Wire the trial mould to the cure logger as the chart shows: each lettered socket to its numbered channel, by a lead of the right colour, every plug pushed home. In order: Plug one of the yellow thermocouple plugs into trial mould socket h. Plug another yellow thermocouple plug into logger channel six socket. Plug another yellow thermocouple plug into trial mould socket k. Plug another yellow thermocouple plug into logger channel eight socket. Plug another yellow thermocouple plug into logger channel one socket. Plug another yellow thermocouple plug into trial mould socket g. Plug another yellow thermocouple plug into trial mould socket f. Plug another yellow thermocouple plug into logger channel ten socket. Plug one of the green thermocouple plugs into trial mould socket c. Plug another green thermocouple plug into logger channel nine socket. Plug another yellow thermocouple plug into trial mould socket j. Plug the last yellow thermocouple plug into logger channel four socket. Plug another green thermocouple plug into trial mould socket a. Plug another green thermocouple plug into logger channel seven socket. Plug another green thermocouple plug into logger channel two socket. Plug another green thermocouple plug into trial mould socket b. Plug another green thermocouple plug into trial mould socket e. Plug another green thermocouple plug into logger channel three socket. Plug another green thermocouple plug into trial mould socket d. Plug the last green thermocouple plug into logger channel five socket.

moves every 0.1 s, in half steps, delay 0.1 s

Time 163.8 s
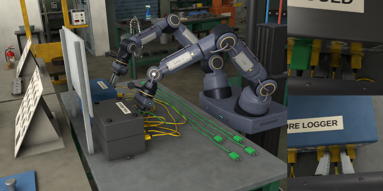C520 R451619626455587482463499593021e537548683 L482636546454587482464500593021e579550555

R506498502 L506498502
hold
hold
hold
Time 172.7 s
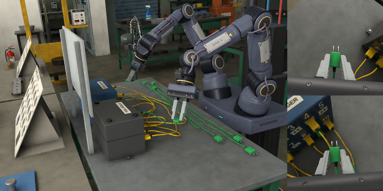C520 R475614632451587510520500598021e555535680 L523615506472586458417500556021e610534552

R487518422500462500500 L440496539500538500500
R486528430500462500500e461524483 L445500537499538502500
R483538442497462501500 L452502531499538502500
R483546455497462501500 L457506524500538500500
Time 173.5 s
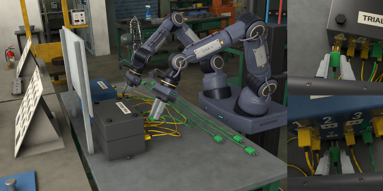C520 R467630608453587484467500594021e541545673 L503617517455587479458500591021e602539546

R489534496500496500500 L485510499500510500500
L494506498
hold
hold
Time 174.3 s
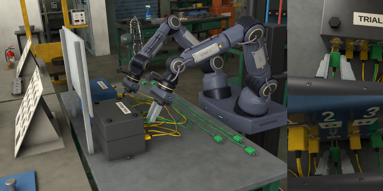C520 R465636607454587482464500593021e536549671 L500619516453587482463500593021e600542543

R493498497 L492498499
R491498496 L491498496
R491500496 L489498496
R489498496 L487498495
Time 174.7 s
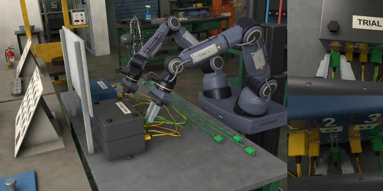C520 R463636606453586482464500593021e535550671 L498619516453587482464500593021e598543543

R490498498 L489498496
hold
hold
hold
R491498496 L491498496
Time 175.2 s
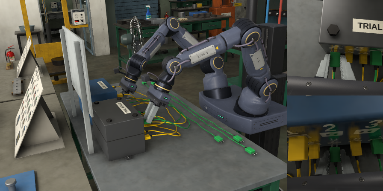C520 R462636605453587482464500593021e534551670 L497619515454587483464500593021e596544542

R483498494 L483498494
R478500491 L479498492
R477500493 L478498491
R479500494 L479498492
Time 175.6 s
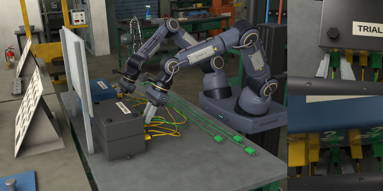C520 R460636605454587482464500593021e533553669 L495619514455587483464500593021e594546542

hold
R494500498 L494498498
R503500503 L502498501
L504498501
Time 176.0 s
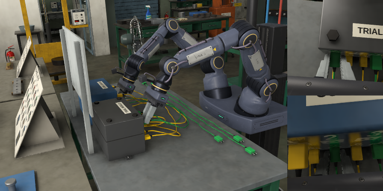C520 R460636604454587482464500593021e533553669 L494619514454587483464500593021e594546542

hold
hold
R503498503500500500510 L502498501500500500510
R503498503500500500508 L502498501500500500508
hold
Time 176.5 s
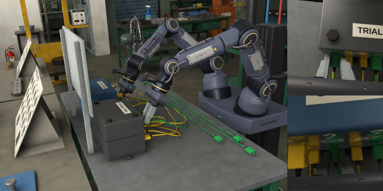C520 R460636605453586481463500593021e533552669 L494619514454587483464500593021e595545542

hold
R502498501
hold
R504496501 L503498503
R511480504 L512492507
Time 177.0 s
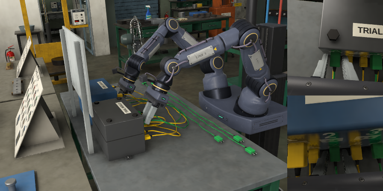C520 R460636605453586482463500593029e534552670 L495619514454587482464500593029e595545542

R521458508 L524488509500496500500
R533434515 L532486510500488500500
R542420525 L532488510500478500500
R545420545 L535488509500472500500
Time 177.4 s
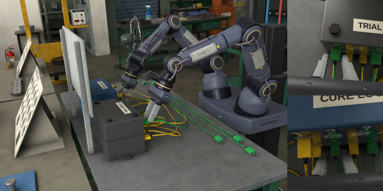C520 R464628606453586482464500593029e538547673 L499617516454587481461500592029e598542544

R544430564500502500500 L538488508500470500500e517482522
R535452571500512500500 L544490508500468500500e519480522
R526474568501524498500 L546494509498468499500e517482523
R519490567501534498500 L548496508498468499500
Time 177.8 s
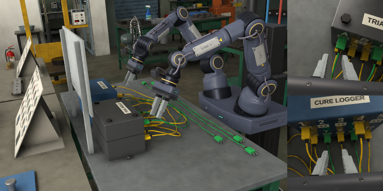C520 R472614618452586483466500594029e550538684 L506615517459587471442499581029e603538549

R519494569500538500500 L551496507500468500500
R518498575500540500500 L555498506500466500500
R519500580500540500500 L559502508500466500500
R519504586500540500500 L561506508500468500500
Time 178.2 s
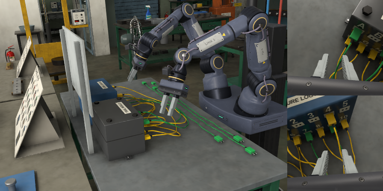C520 R476613632450586496492501600029e557535687 L517615518467587462424500565029e607534554

R521506591500540500500 L564506505501468498500
R521510598500538500500 L565510503501470498500
R522514607501540498500 L567514504500468500500
R522518611501540498500 L570516503500468500500
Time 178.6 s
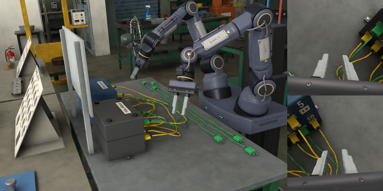C520 R480614651451586510521501598029e564532692 L530617520477587456411500546029e613531557

R523520609500538500500 L567518504500468500500
R524522612500538500500 L570522503500468500500
R526524612502538501500 L570524503500468500500
R525526610502536501500 L566526501501468498500
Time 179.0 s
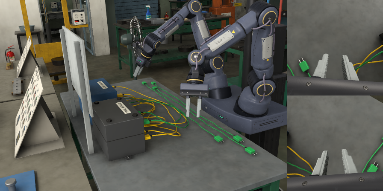C520 R485619678457587525551501586029e571531698 L546622520489587451402499521029e619530558

R524530612500538500500 L564530501501468498500
R523534609501538498500 L561534502500466500500
R522536605501540498500 L557534502500466500500
R521538591500538500500 L549534501500468500500
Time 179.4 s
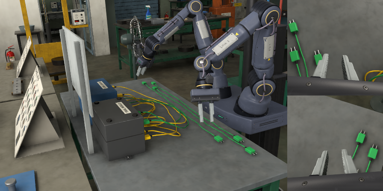C520 R489625699464587535570500571029e572531699 L558627521500587450400499499029e620529558

R521540585500540500500 L545536500500470500500
R518540567500538500500e467512502 L534534500500472500500
R514540548502536501500 L525532501501474498500
R509534527502528501500 L515526501501478498500
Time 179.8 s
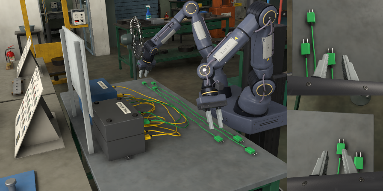C520 R493635718477587544589500545029e565534699 L567636521512587452403499475029e614530559

R506524513500520500500 L508518501500484500500
R505510504500510500500 L504508500
hold
R503498499
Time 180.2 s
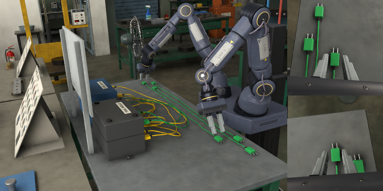C520 R494640720483587547594500534029e561535698 L568639521517587453406500466029e611531559

hold
R502500501 L500500500
R500506500500498500500 L500506500500498500500
R500512500 L502514501
R500518500500498500500 L502520501500498500500
